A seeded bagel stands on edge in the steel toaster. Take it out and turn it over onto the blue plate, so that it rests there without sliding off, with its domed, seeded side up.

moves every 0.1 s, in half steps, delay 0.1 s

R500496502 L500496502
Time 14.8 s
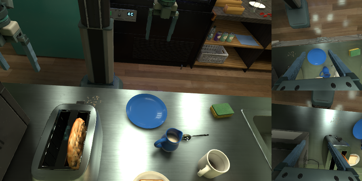C549 R420593344499600500600501501080e417530370 L533593405500600501600500501080e522530427

R513496504496500499500 L508496503496496499500
R537496508488500500500 L521496508492488497500
R565494511478500500500 L538496513487480494500
R588490509472500499500 L554494517481474491500
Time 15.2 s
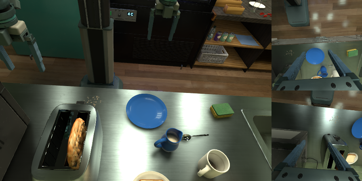C549 R426593345499600494600501501080e420530373 L536593405502600497600498507080e523530429

R602486499466500498500 L562492519479470490500
R604480485464498500500 L564490519477468490500
R599476466464498500500 L566488519477468490500
R592472449466500498500 L565484523479468490500
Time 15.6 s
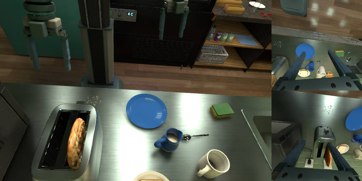C549 R447590343500595470600501501080e437530385 L549592409511598483596495529080e528530439

R579470430468500499500 L565482523479468490500
R563470417472500499500 L565482525477468490500
R546474406476500498500 L566480528477468490500
R535476401482498499500 L568478530480468488500
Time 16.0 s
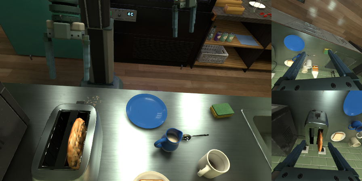C549 R463585328500587450600500501080e451530384 L563589413522593472586495551080e532530449

R524478397486500500500 L568474530480468488500
R514482395488500500500 L568474532479468490500
R507488410 L558476528481472491500
R503492438496500499500 L543482522487480492500
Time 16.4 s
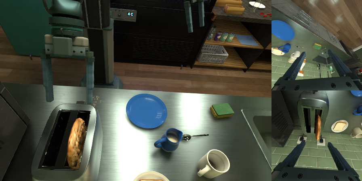C549 R468581305501582442600500501080e458530368 L578584420536587465572499570080e537530458

R499494467 L524488514493488495500
R498494489498500500500
L499496504
hold
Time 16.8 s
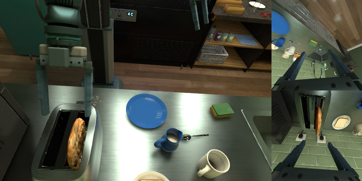C549 R469581299501581441600500501080e459530359 L583583422541584464566500575080e538530461

hold
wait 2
R495496505 L495496505
L495496505498500500500
hold
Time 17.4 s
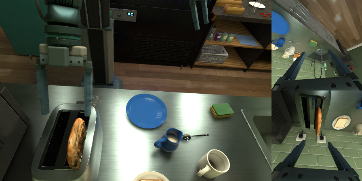C549 R468581299501581441600500501080e459530360 L582583422541584464566500575080e538530461

hold
hold
R497502504e498508502 L497504504e500508500
R497514504e498520502 L497516504e500520500
R498530502e498534500 L497530504e500534500
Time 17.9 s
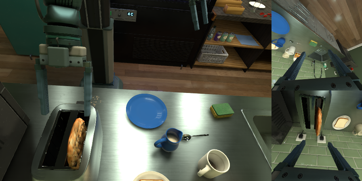C549 R468582299501581441600500501080e458530360 L582584422541584464566500575080e538530461

R498542502e499542496 L498544502e502542498
R498554502e499546494 L498554502e505546495
R497556504e499546494 L498556502e507546493
R498552502e499546496 L498554502e505546497
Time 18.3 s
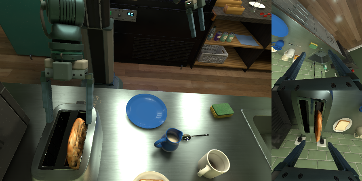C549 R468591299501582443600500501080e458539359 L582593422540585465566500575080e538539461

R497548504e500546500 L498548502e500546498
R497546504e500546502 L497548504e500546500
R499548504e500544500 L499550504e502544500
R500548502e500544498 L499550504e502544498
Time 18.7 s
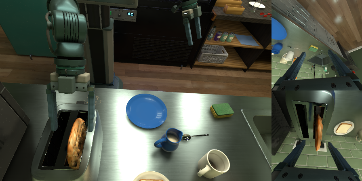C549 R468601299501582443600500501080e458549359 L582603422540585465566500575080e538549461

R500550502e500546498 L498550502e502546498
R498544502e500546502 L498546502e498546500
R498534502e499542508 L498534502e495542505
R497516504496500499500e499524506 L497518504e495524503
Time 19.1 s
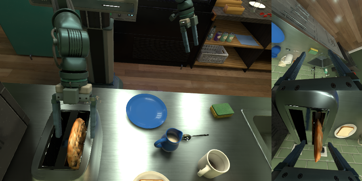C549 R468611299501581442600500501080e458559359 L582613422540584464566500575080e538559461

L497502504
hold
hold
hold
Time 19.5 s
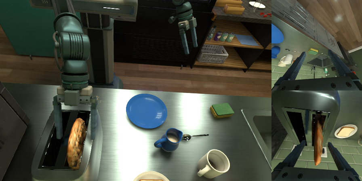C549 R468613299501581441600500501080e458562360 L582614422541584464566500575080e538562461

R503498496500500500460
R505498493500502500460
R505498495500502500460
R500496500500500500460
R498496502500500500463
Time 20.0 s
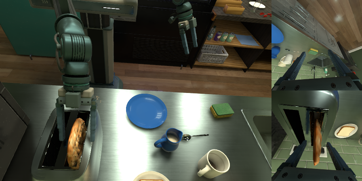C549 R469613298500581441600500501064e460562358 L582614422541584464566500575080e538562461

hold
hold
hold
hold
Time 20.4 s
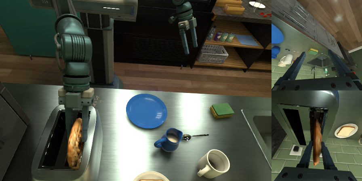C549 R469613298500581441600500500027e460562358 L582614422541584464566500575080e538562461

hold
R497496504500500500497
hold
R500496502500500500497
R500496502
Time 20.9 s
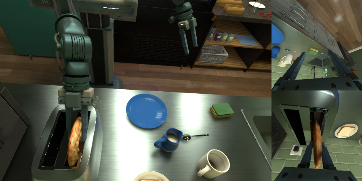C549 R469613298500581441600500500025e460562358 L582614422541584464566500575080e538562461

R498490502494500499497
R493478505486498498500
R491464507476498498497
R488450508468500499500
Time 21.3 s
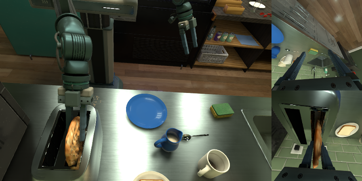C549 R469611298500578438600500501021e459562361 L582614422541584464566500575080e538562461

R491438507464502500500
R495432507462500500500
R499430506462500500500
R497426508462500500500
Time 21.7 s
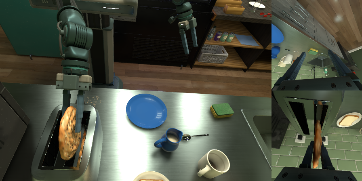C549 R467600299500561421600500501020e457562372 L582614422541584464566500575080e538562461

R506430513465500494500
R520438528470498485500
R534454540480496474500
R543472548489492468500
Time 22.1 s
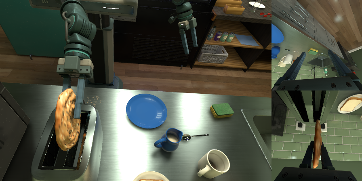C549 R469587302503540408600495501020e457562382 L582614422541584464566500575080e538562461

R548484551498492465500
R550492553504492464500
R550496553506490465500
R550496553508490465500
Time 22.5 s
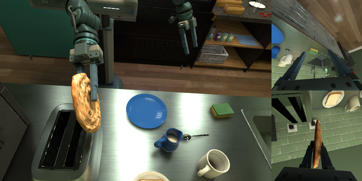C549 R479584312517534408595471507020e457562392 L582614422541584464566500575080e538562461

R548496551510490465500
R550496551512490466500
R550496551512490466500
R552496551514492466500
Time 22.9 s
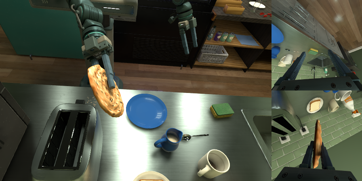C549 R490584322532534412584447510020e458562400 L582614422541584464566500575080e538562461

R550496551516492466500
R550496551516490468500
R550496551518490469500
R550496551520490469500
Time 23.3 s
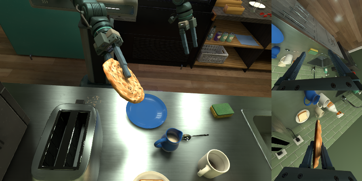C549 R501583333546534418568428508020e460562406 L582614422541584464566500575080e538562461

R550496551520490469500
R552496551521490471500
R552496551523490471500
R552496551523490473500
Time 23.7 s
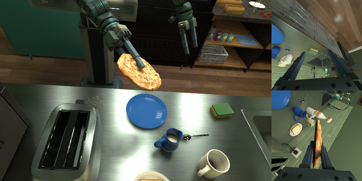C549 R513583343559534427550414500020e462562410 L582614422541584464566500575080e538562461

R552496551525490474500
R552496551527490474500
R545496544524492478500
R531494532517494485500
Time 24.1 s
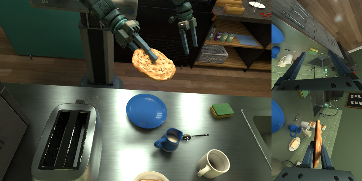C549 R524584353570534438534407486020e465562414 L582614422541584464566500575080e538562461

R517496519510496491500
R507496509
R499496504
hold
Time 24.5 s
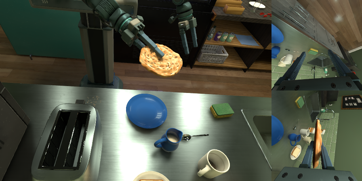C549 R529583358574534443527406479020e467562414 L582614422541584464566500575080e538562461

hold
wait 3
R496496499
hold
R498496502
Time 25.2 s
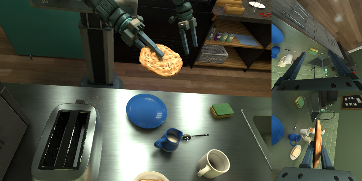C549 R529583357574534443527406479020e467562414 L582614422541584464566500575080e538562461

hold
hold
R498500502 L498502502
R498510502e500514500 L498510502e500514500
R498520502e500524500 L498522502e500524500
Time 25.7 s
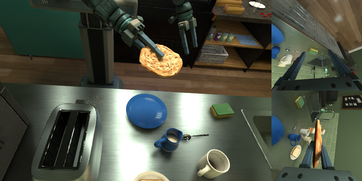C549 R529584358574534443527406479020e467562414 L582615422541584464566500575080e538562461

R498530502e500534500 L498530502e500534500
R497538504e500540500 L498540502e502540498
R497548504e500544500 L498548502e503544496
R498556502e502546498 L498556502e507546495
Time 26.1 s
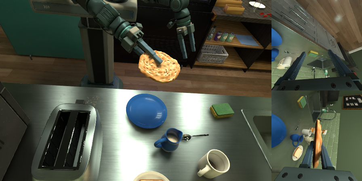C549 R529592358574534443527406479020e467569414 L582623422541584464566500575080e538569461

R498554502e502546498 L498554502e505546495
R498550502e500546498 L498552502e503546496
R497546504e500546500 L498550502e500546500
R498544502e500546500 L498548502e500546500
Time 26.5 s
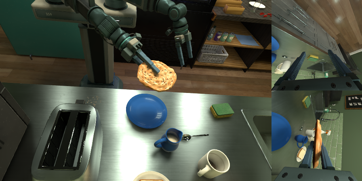C549 R529603358574536443529407478020e468579414 L582633422540585465566500575080e539579461

R498548502e500546500 L498552502e502546498
R498548502e500546500 L498552502e502546498
R496548501e500544500 L498550502e502544498
R496546501e500546500 L498550502e500546500
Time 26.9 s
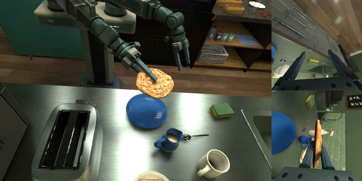C549 R529613358574536443529407478020e468589414 L582643422540585465566500575080e539589461

R498546502e500546500 L498550502e500546500
R498546502e500546500 L498548502e500546500
R497548504e500546500 L498550502e502546500
R497548504e500546500 L498552502e502546498
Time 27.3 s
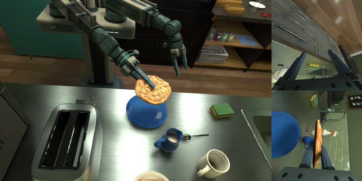C549 R529623357574536443529407478020e468599414 L582653422540585465566500575080e538599461

R498548502e500546500 L500552502e502546498
R498546502e500546500 L500550502e502546500
R498546502e500546500 L498548502e500546500
R498548502e500546500 L498550502e500546500
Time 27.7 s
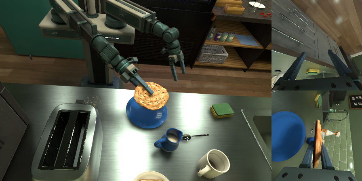C549 R529633358574536443529407478020e468609414 L582663422540585465566500575080e539609461

R498546502e500546500 L498550502e500546500
R498540502e500546502 L498544502e498546502
R498530502e498542502 L498534502e495542505
R498518502e500528502 L498520502e495528503
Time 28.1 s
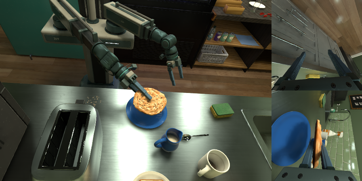C549 R529642358574535443528406479020e468619414 L582673422540584464566500575080e538619461

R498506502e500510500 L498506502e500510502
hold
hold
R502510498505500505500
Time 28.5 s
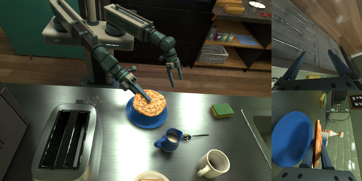C549 R529644358574534443527406479020e467622414 L582675422541584464566500575080e538622461

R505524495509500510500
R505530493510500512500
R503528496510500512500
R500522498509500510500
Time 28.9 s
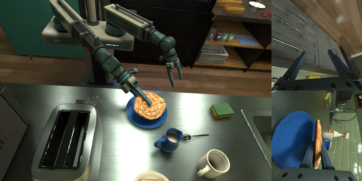C549 R530649356572543445534410474020e470622412 L582675422541584464566500575080e538622461

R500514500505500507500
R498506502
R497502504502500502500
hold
